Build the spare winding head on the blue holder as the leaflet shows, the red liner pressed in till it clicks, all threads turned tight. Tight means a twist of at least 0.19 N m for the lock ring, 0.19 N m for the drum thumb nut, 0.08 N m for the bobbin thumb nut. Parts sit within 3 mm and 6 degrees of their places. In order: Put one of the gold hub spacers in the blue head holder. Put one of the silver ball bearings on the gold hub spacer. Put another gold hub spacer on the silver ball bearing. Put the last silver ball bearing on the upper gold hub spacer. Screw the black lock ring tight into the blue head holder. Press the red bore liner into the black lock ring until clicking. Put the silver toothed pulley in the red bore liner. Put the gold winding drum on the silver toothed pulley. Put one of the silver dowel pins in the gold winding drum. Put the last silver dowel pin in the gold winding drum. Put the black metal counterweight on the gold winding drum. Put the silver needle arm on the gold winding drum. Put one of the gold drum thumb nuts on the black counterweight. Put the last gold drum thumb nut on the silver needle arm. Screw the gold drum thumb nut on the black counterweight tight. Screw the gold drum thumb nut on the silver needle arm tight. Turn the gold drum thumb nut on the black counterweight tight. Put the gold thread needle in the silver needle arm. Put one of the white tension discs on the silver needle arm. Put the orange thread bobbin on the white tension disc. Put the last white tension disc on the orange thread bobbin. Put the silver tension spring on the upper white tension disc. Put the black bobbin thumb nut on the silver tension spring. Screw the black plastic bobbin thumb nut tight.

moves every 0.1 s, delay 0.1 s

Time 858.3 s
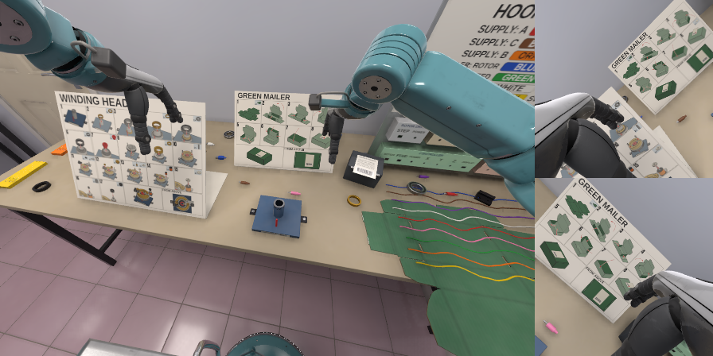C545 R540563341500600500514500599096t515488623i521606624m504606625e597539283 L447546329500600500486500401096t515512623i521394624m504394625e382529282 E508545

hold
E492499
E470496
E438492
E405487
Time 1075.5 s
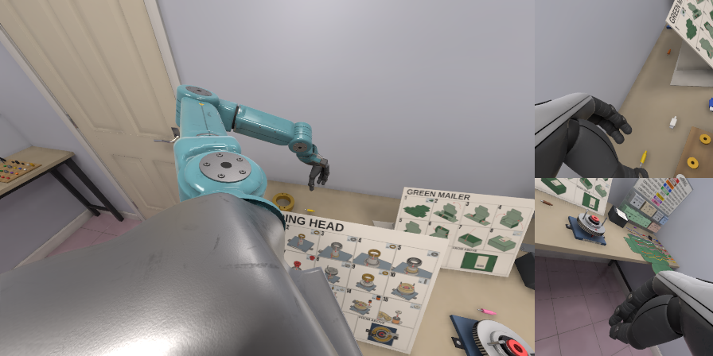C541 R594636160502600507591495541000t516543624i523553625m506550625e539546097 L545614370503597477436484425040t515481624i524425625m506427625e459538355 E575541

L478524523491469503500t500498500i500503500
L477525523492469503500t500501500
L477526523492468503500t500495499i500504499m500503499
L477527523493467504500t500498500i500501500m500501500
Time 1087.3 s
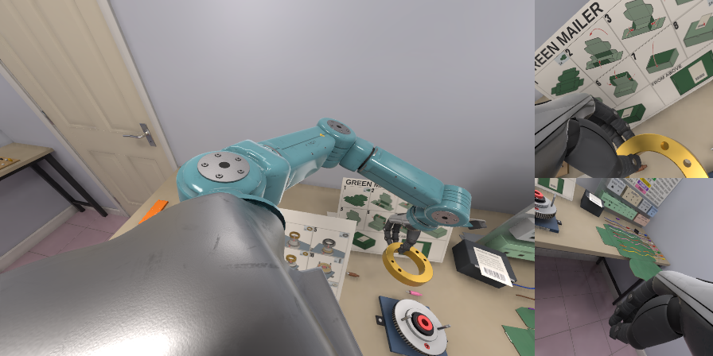C541 R594636160502600507591495541000t516543624i523553625m506550625e539546097 L602629310500593463499463407015t515467623i523437625m506437625e540553337 E575541

L521517458499511499500
L520517458500510499500
L518516462500509500500
L515513467499508500500
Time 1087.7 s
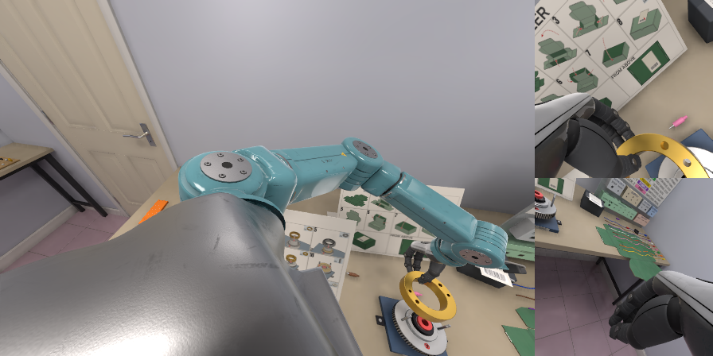C541 R594636160502600507591495541000t516543624i523553625m506550625e539546097 L610636293494593463485463408015t515467623i523437625m506437625e549559323 E575541

L511509477499506499500
L507505485499504499500
L503501494
L501499498
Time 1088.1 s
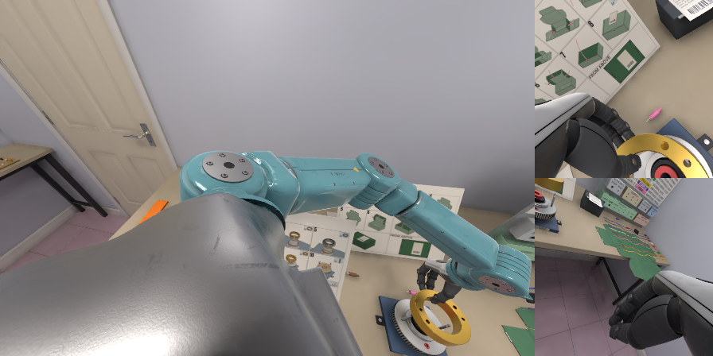C541 R594636160502600507591495541000t516543624i523553625m506550625e539546097 L613639285492593463479463410015t515467623i523437625m506437625e552561316 E575541

hold
hold
L499501500
L499503500500501501500
L499505500
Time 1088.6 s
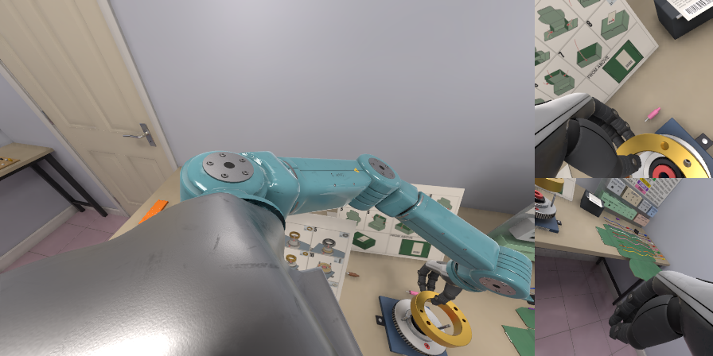C541 R594636160502600507591495541000t516543624i523553625m506550625e539546097 L613640285492593464479463410015t515467623i523437625m506437625e552562315 E575541

L500506499t501483494i499509497m500511495
L500507499
L500506500
L500506500
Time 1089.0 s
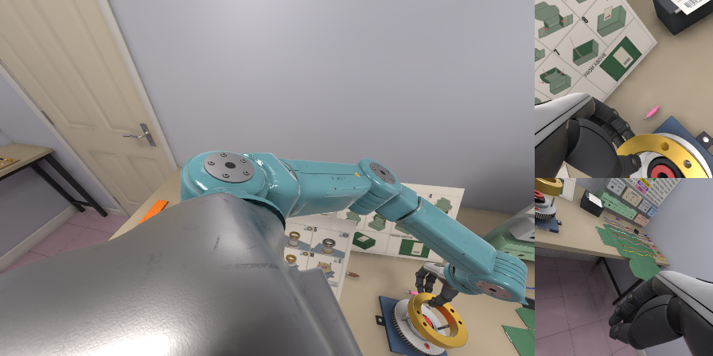C541 R594636160502600507591495541000t516543624i523553625m506550625e539546097 L613643285491593464479463410016t515467624i524437625m506437625e552564314 E575541

L500506500
L499506500
L499505500
L500503500
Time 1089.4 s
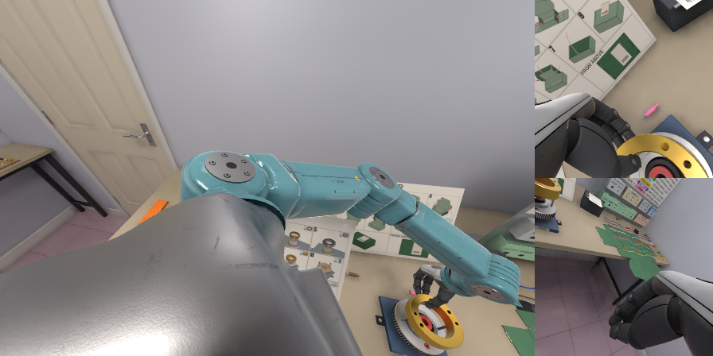C541 R594636160502600507591495541000t516543624i523553625m506550625e539546097 L613646285491593464479463410016t515467624i524437625m506437625e552565313 E575541

L500501500
L500500500
hold
hold
hold
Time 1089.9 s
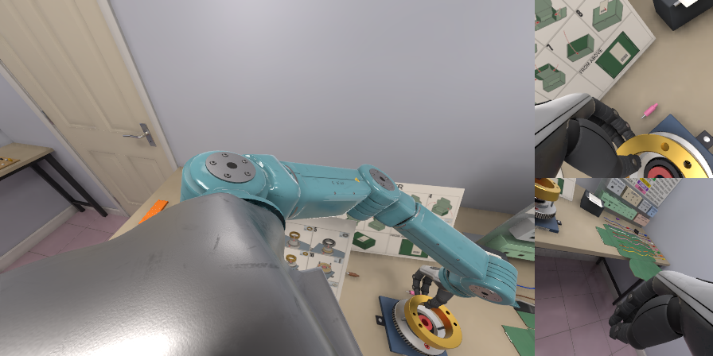C541 R594636160502600507591495541000t516543624i523553625m506550625e539546097 L613647285491593464479463410016t515467624i524437625m506437625e552566312 E575541

L500501500
L500504500e502499497
L500508500
L500510500
L499513500
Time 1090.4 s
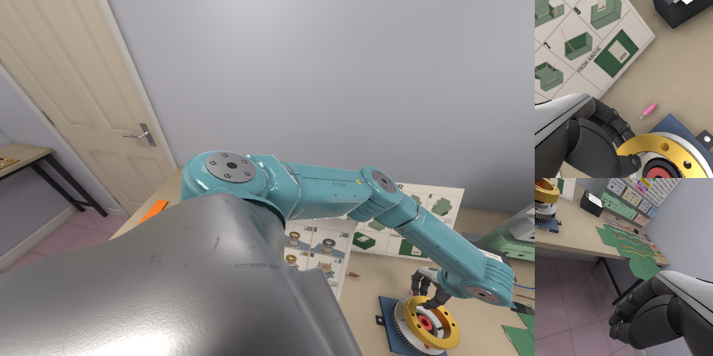C541 R594636160502600507591495541000t516543624i523553625m506550625e539546097 L613650285491593464479463410016t515468624i524437625m506437625e552567311 E575541

L500513500
L500512500
L500510500
L500506500
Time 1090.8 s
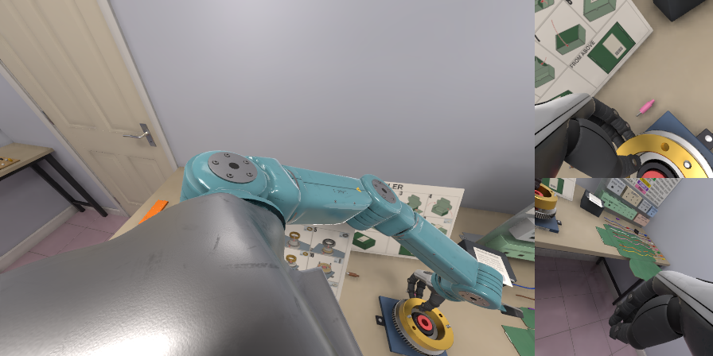C541 R594636160502600507591495541000t516543624i523553625m506550625e539546097 L613656285491593464479463410016t515468624i524437625m506437625e552570308 E575541

L500503500
hold
hold
L500501500500500500500t501486496i499506499m500508497
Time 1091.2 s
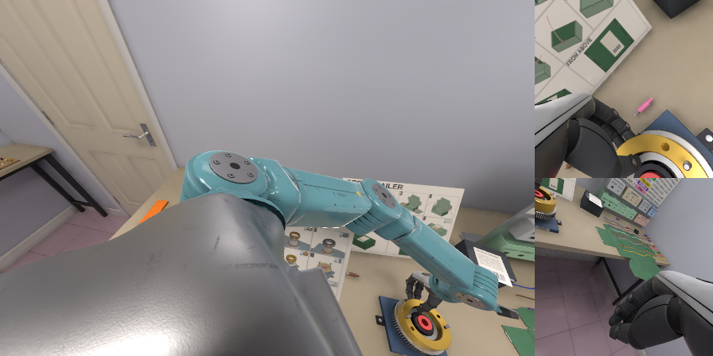C541 R594636160502600507591495541000t516543624i523553625m506550625e539546097 L613657285491593464479463410015t515468624i524438625m506437625e552571307 E575541

Lt500495499i500502500m500503499
Lt500501500i500499500m500499500
Lt500501500i500499500m500498500
Lt500502500i500498500m500497500
Lt500502500i500497500m500497500
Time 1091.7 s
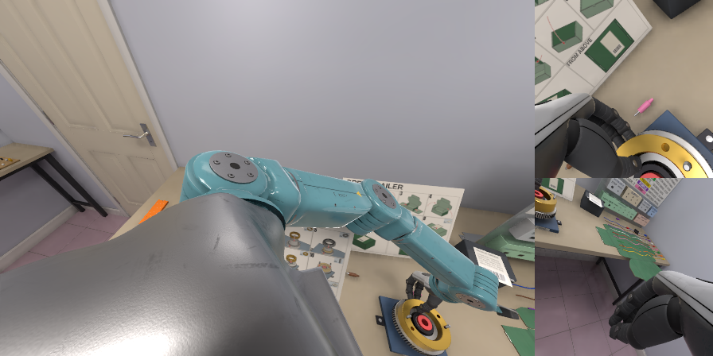C541 R594636160502600507591495541000t516543624i523553625m506550625e539546097 L613657285491593464479463410019t515469624i524436625m506436625e552571307 E575541

Lm500498500
Lt500503500
Li500500499
Lt500503500i500501500
Lt500503500
L500498499t500504500
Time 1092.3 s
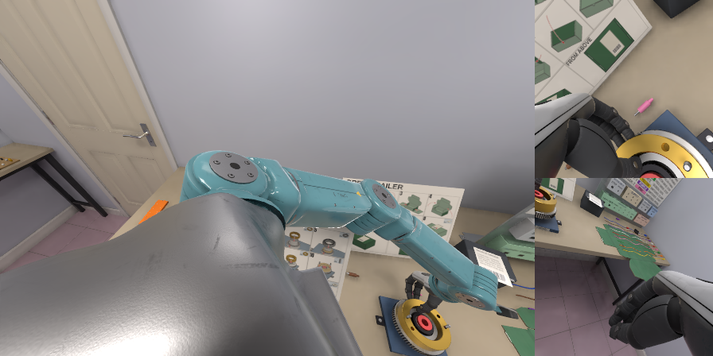C541 R594636160502600507591495541000t516543624i523553625m506550625e539546097 L613658285491593464479463410022t515470623i524434625m506433625e552571307 E575541

L500496499
L500489500t500504501
L500483501t500502501
L500478501t500499500
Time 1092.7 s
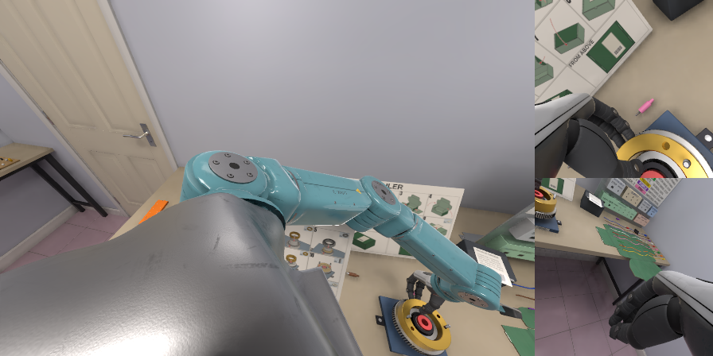C541 R594636160502600507591495541000t516543624i523553625m506550625e539546097 L613653285492593464479463410025t515474624i524434625m506433625e552569309 E575541

L500477500t500499500i500499500
L500482500
L500488500i500498500m500499500
L500494500t500501501m500499501
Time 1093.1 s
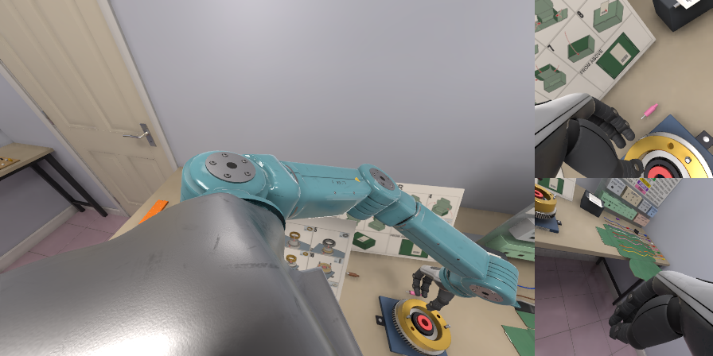C541 R594636160502600507591495541000t516543624i523553625m506550625e539546097 L613646285492593464479463410025t515473624i524434625m506433625e552565313 E575541

hold
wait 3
Lt500501500i500498501
Lt500509501i499488502m499508494
Lt500522502i497476502m499519478
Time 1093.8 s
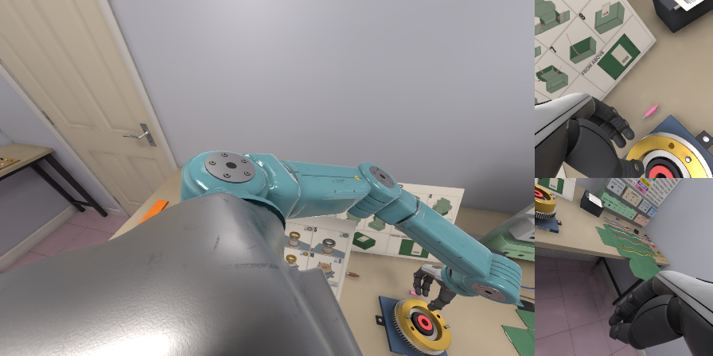C541 R594636160502600507591495541000t516543624i523553625m506550625e539546097 L613645285491593464479463410028t515475625i524431626m506432625e552565313 E575541

Lt500530500i495470499m499522462
Lt501529498i495473497m500514460
Lt500520496m500505473
Li496493498m501502488
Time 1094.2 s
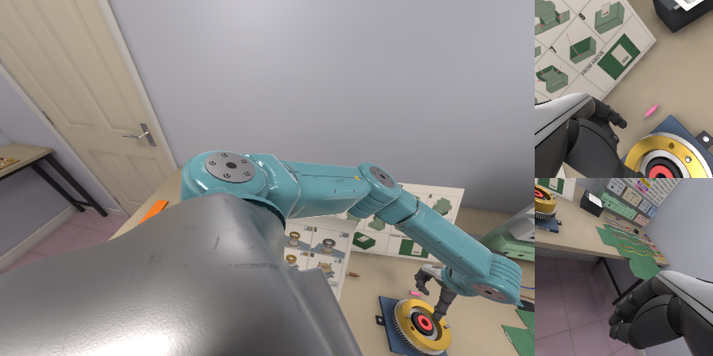C541 R594636160502600507591495541000t516543624i523553625m506550625e539546097 L613645285491593464479463410064t515506625i519398625m505455584e552565313 E575541

Lt500504499i497498499m501501494
Lm501501496
hold
L499499503500501500500t500490501i499504501
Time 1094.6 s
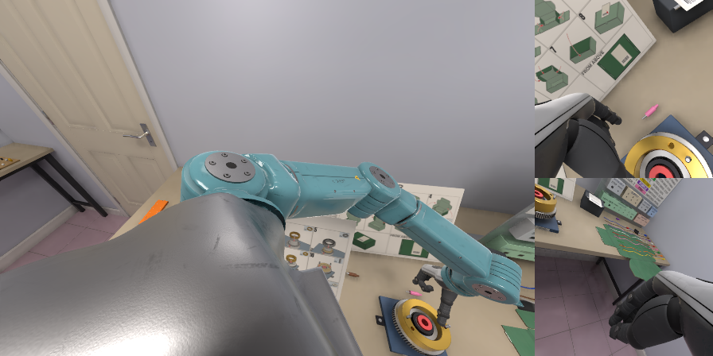C541 R594636160502600507591495541000t516543624i523553625m506550625e539546097 L613645285491593464479463410071t515512623i516396624m506456575e552565313 E575541

L497497508500504499500t500488501i499509501e498493511
L494493517501508497500t500488501i500512501
L490489527501512495500t500491498
L487484537501517493500t500490493
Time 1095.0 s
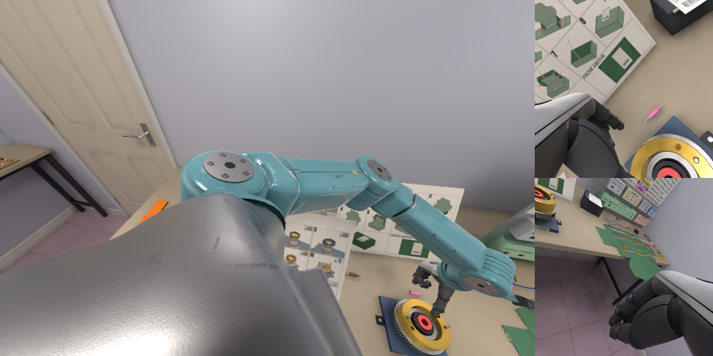C541 R594636160502600507591495541000t516543624i523553625m506550625e539546097 L611643290491594466470465411053t515500624i515408627m506457574e549561322 E575541

L483482543501521492500t500487484i500505491
L481480546501523492500t501489484i500509486
L479479547501523492500t501490488i501511482e458481545
L479478546501524492500t501489495i501509488e455479540
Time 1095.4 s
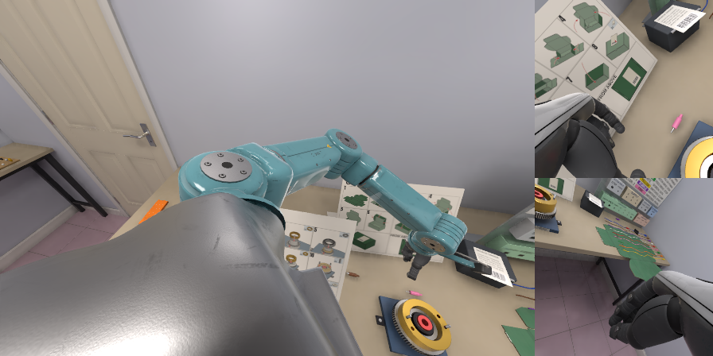C541 R594636160502600507591495541000t516543624i523553625m506550625e539546097 L605635308492595470441471424033t516485609i515418616m506457574e533554343 E575541

L477479545501524492500t501490498i501510494
L475478543502525492500t501489500i501510499
L473478542502526493500t500497500i500503500
L471480540502527493500t499501499i500501499m500500499
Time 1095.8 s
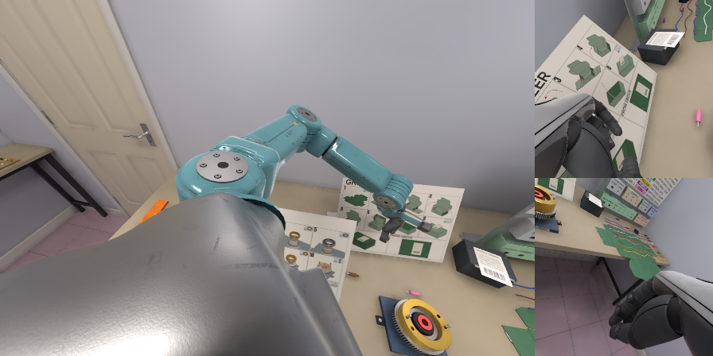C541 R594636160502600507591495541000t516543624i523553625m506550625e539546097 L595626327494597475415482450015t517474606i517430607m506457574e512547356 E575541

L468483538502527493500t499507500i500502500m500499500
L466491534502527493500t501500500i500505500m500499500
L466501530502526494500m500500501
L465510526503525495500t501496500i501504500
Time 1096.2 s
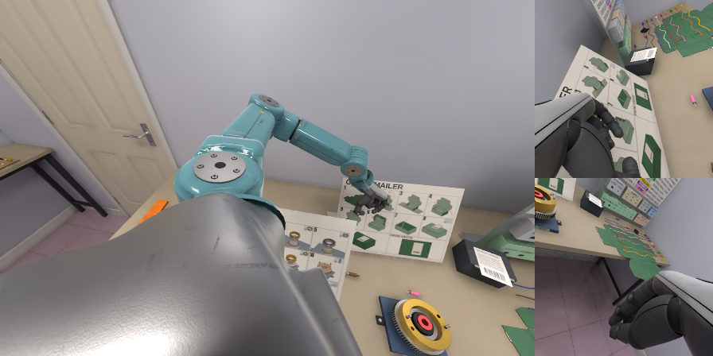C541 R594636160502600507591495541000t516543624i523553625m506550625e539546097 L582620343495598480401492486017t517476606i517433608m506456574e492544360 E575541

L464516521503525495500t500496500i500502500
L463521518502525495500t499499500
L460525515502525495500t500495498i501505498m500500497
L458526513503526496500t500498500i500501500m500500499
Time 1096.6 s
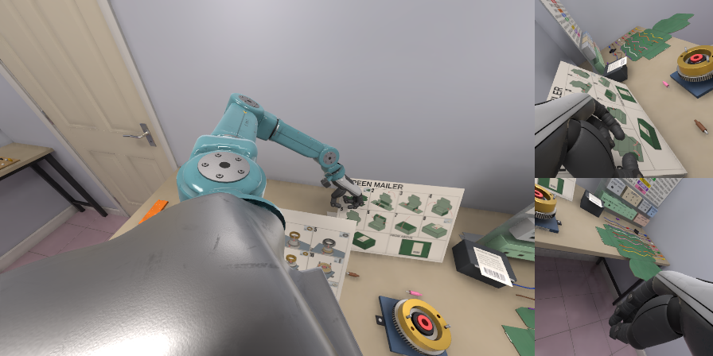C541 R594636160502600507591495541000t516543624i523553625m506550625e539546097 L566628352496599485402500521012t517472606i518435608m506456575e482545360 E575541

L456526510503527496500t500498499i500503499m500500499
L454526507503527496500t500500501i499498501m500500501
L452526504503526496500
L451526502503526497500
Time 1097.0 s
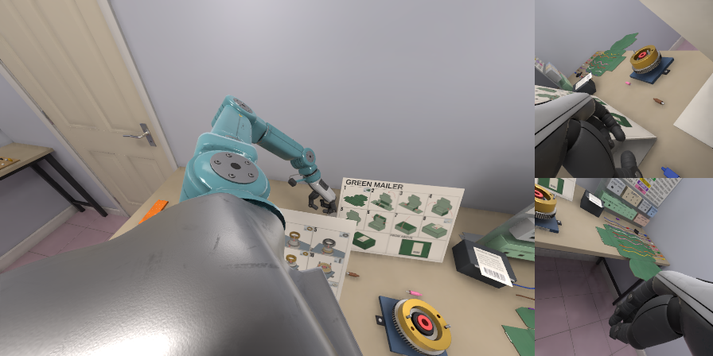C541 R594636160502600507591495541000t516543624i523553625m506550625e539546097 L547639356498600490417503556008t517470606i518437607m506457573e478547360 E575541

L451525500503525497500
L451525498503525498500
L451525497503524498500
L451525496503524499500
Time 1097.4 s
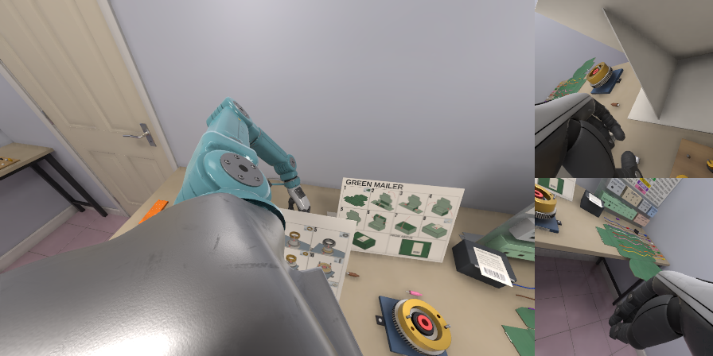C541 R594636160502600507591495541000t516543624i523553625m506550625e539546097 L526650356499600495442503581009t517470606i518436608m506456574e476548360 E575541

L455522496503522499500
L461519496503519499500
L470514497502514500500
L480509498501509500500
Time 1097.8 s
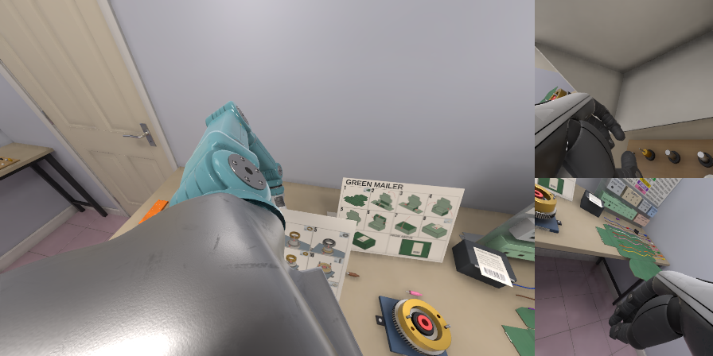C541 R594636160502600507591495541000t516543624i523553625m506550625e539546097 L508658355500600499468501595009t517470606i518436608m506456574e476550359 E575541

L490505499501505500500
hold
hold
hold
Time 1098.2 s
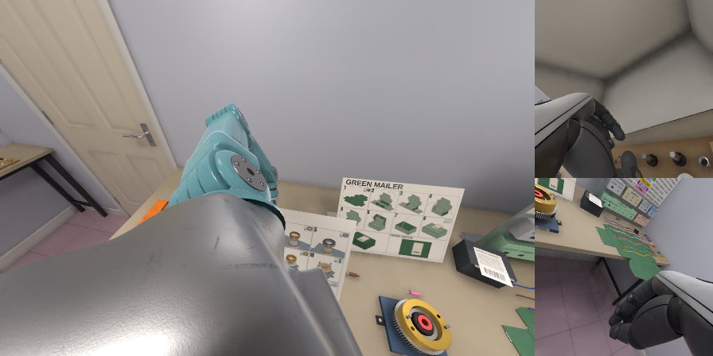C541 R594636160502600507591495541000t516543624i523553625m506550625e539546097 L505660355500600500475500597009t517470606i518436608m506456574e476550359 E575541

L500502500
L500505500
L499509501
L499513501
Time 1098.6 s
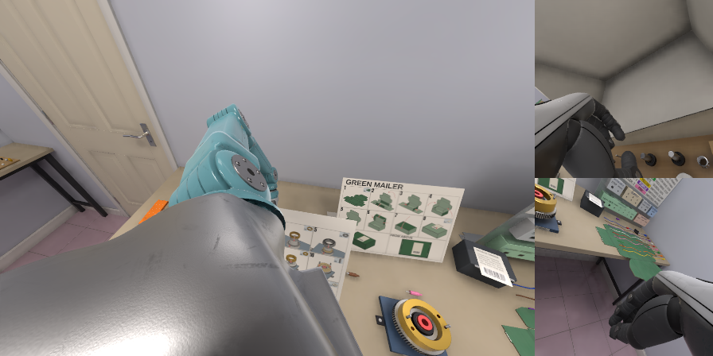C541 R594636160502600507591495541000t516543624i523553625m506550625e539546097 L505662355500600500474500597009t517470606i518436608m506456574e477552359 E575541

L499515500
L500515500
L500514501
L500513500t500497500i500503500
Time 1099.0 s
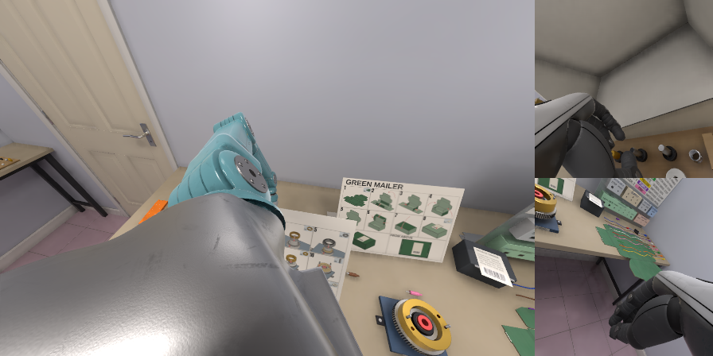C541 R594636160502600507591495541000t516543624i523553625m506550625e539546097 L504668355500600500474500597009t517470606i518436608m506456574e480557358 E575541

L500510500t500498499i500501499e500510497
L500507500t501496499i501503499m500500497
Lt500501500i500501500m500500501
Lt500499500i500502500m500500499
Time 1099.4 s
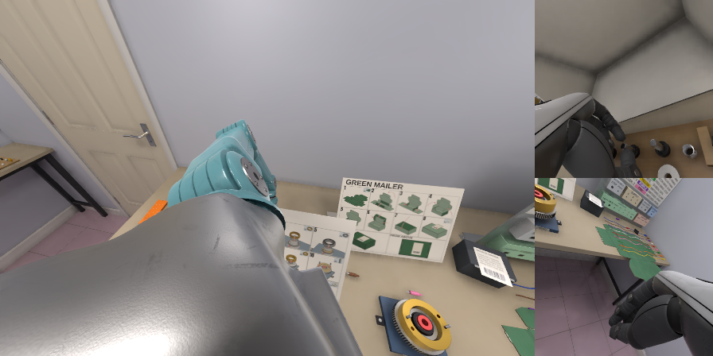C541 R594636160502600507591495541000t516543624i523553625m506550625e539546097 L504672355500600500474500597005t518467606i518438607m506456572e481560358 E575541

Lt500499499i500503499m500500497
Lt500497500i500504500m500500501
Lt500496501i500504501
Li500503501
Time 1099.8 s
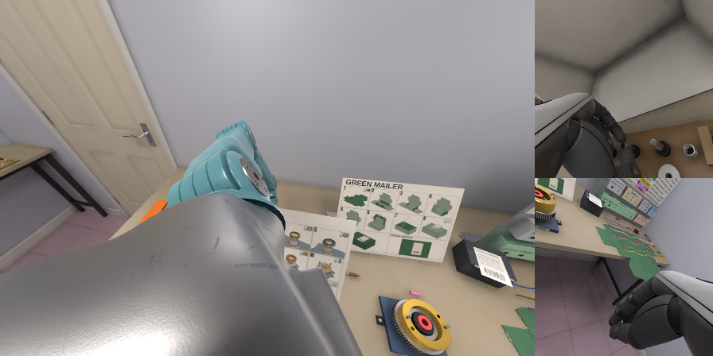C541 R594636160502600507591495541000t516543624i523553625m506550625e539546097 L504672355500600500474500597001t517465606i518442607m507457573e480560358 E575541

Li500504501
Lt500498500i500505500
Lt500502499i500501499
Lt501499498i501502498m500500498
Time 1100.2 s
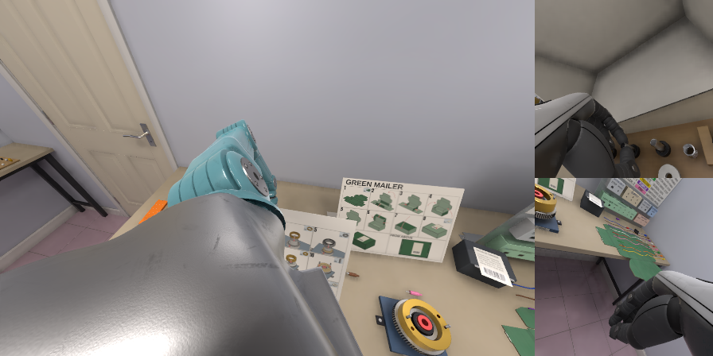C541 R594636160502600507591495541000t516543624i523553625m506550625e539546097 L504672355500600500474500597000t517464607i519444609m507457574e480560358 E575541

Lm500500497
Lt501496498i501503499
Lt500497499i500503499m500500497
Lm500500497
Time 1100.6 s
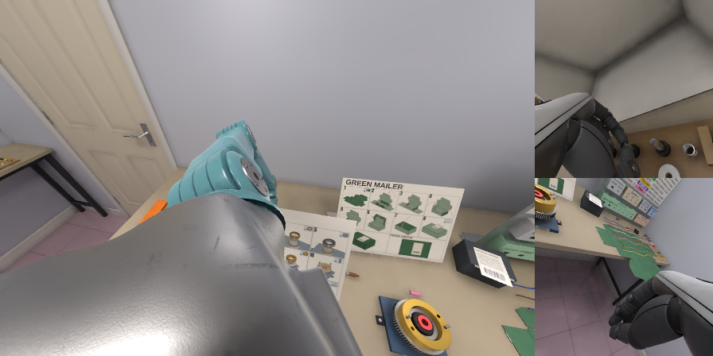C541 R594636160502600507591495541000t516543624i523553625m506550625e539546097 L504672355500600500474500597000t518464606i519445608m507457571e480560358 E575541

Lt500497499m500500497
Lm500500497
Lm500500497
L500497500m500500497
L500494500
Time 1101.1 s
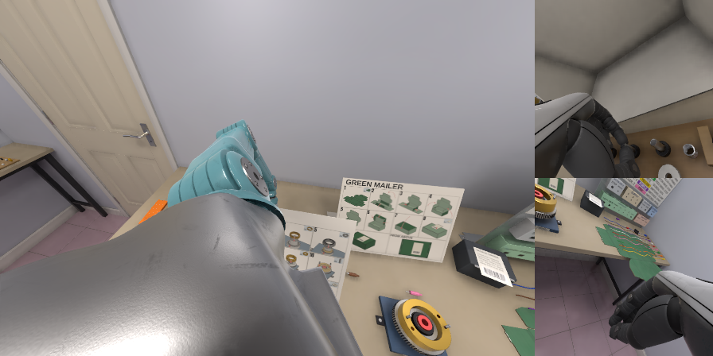C541 R594636160502600507591495541000t516543624i523553625m506550625e539546097 L504672355500600500474500597000t518464606i519445608m507457567e480560358 E575541

L502489500
L504484500500499500500m500499499
L511480499499497500500
L520479498499495500500
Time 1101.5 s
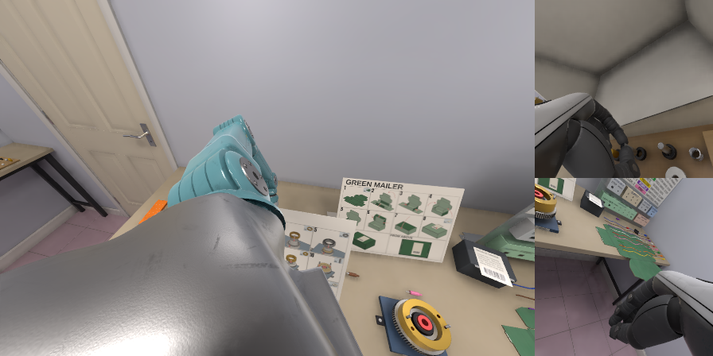C541 R594636160502600507591495541000t516543624i523553625m506550625e539546097 L505666355500600500473500596000t518464606i519445608m507456565e478555359 E575541

L530479497500493500500
L538479497500491500500
L544480496500489500500
L545480496499488500500
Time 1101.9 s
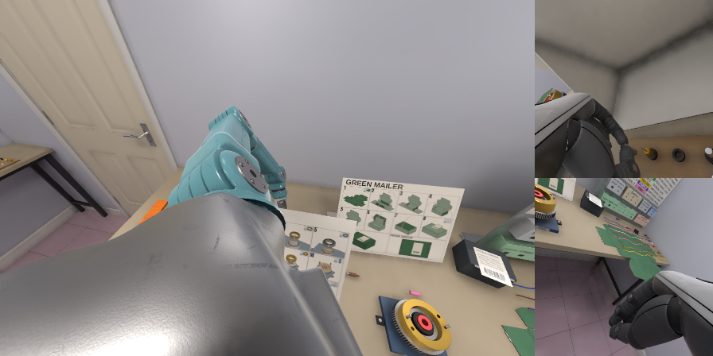C541 R594636160502600507591495541000t516543624i523553625m506550625e539546097 L519657354500600500463500593000t518464606i519445608m507456565e478551359 E575541

L546480496499488500500
L546480496500489500500
L546480495500489500500
L546480496500488499500
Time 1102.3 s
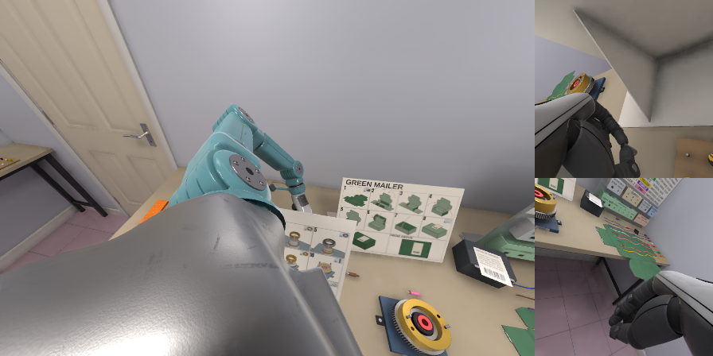C541 R594636160502600507591495541000t516543624i523553625m506550625e539546097 L538649352500600500448500585000t518464606i519445608m507456565e481551360 E575541

L546480496500488499500
L546481496500489500500
L546481496500489500500
L546480496500488500500
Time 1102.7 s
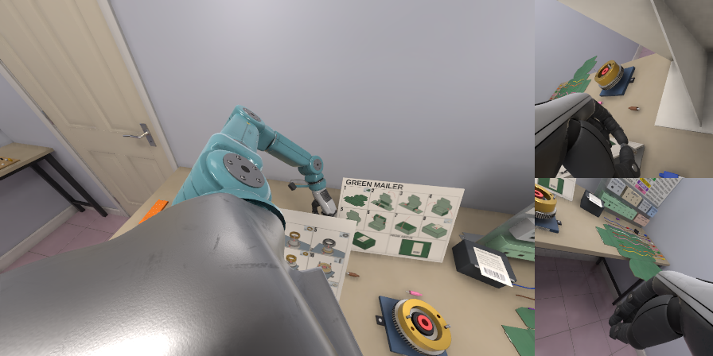C541 R594636160502600507591495541000t516543624i523553625m506550625e539546097 L558641350500600500434500575000t518464606i519445608m507456565e488553360 E575541

L545480496500488500500
L545480496500489500500
L546480496500489499500
L545480495500488499500
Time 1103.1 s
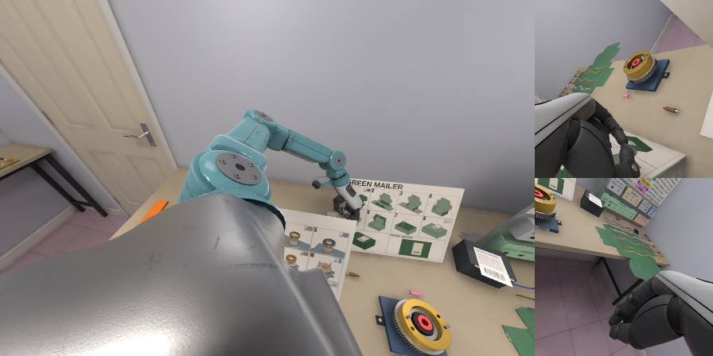C541 R594636160502600507591495541000t516543624i523553625m506550625e539546097 L577632348500600500423500564000t518464606i519445608m507456565e498554359 E575541

L542478493500487500500e525495496
L538476490500487500500e523489497
L531472485501486500500e517487498
L524470479500484500500e511486499
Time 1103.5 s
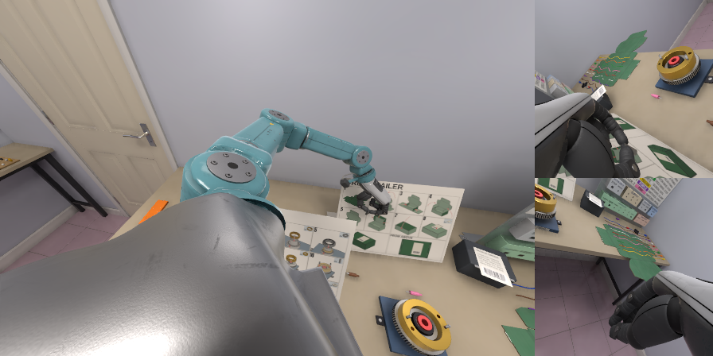C541 R594636160502600507591495541000t516543624i523553625m506550625e539546097 L594622344500600500412500548000t518464606i519445608m507456565e507550357 E575541

L519470473500483499500
L514476469500482500500
L513487467500482500500
L514500465500481500500
